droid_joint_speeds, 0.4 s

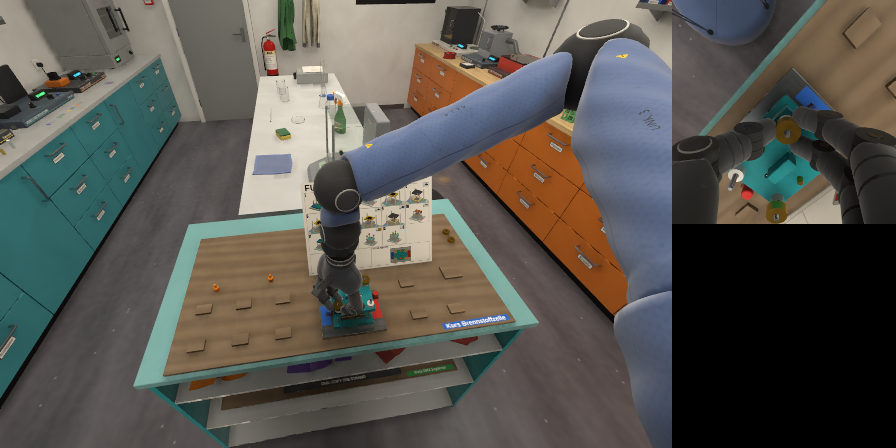R joints 103 24 -114 130 -68 -3 148, 532 -42 129, 1 0 -100, 70 71 1, 12, tips 0 -18 176, 15 17 178, -15 16 178. Torso joints 779. Base. Head -4 42. Camera 141 -10 761, 74 -4 -67, -6 -100 0

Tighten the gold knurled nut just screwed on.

[0.00, 0.00, 0.00, 0.00, 0.00, 0.00, 0.00, 0.85, 0.000, -0.051, 0.016, 0.000, 0.040, 0.011, 0.000, 0.042, 0.011, 0.000, 0.000, 0.000, 0.000, 0.00, 0.00]
